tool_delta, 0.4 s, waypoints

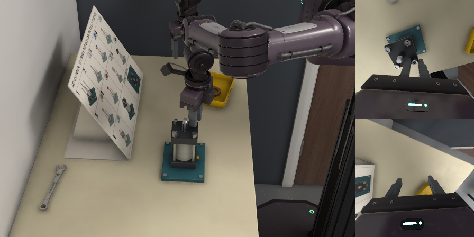R 47 1061 1589, 0 100 0, 92 0 38, 70. L 65 1000 1171, 0 100 0, 44 0 90, 20. Base. Camera 1995, 1 65 76, 100 -2 0

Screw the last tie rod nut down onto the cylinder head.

R500500500500500500500 L501500500501500398500 B500500500
